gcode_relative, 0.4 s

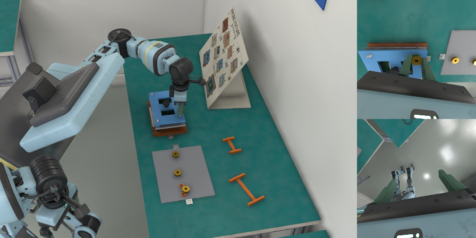R 328 -281 347, 0 0 -100, 0 -100 0, 110. L 410 474 103, 0 0 -100, 25 -97 0, 26. Base. Camera 785 -789 1337, -21 68 -70, 96 29 0

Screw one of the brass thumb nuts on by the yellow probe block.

T2 G91 G1 X-0.4 Y0.1 Z-3.7 A0.0 B0.0 C0.0 S0.0
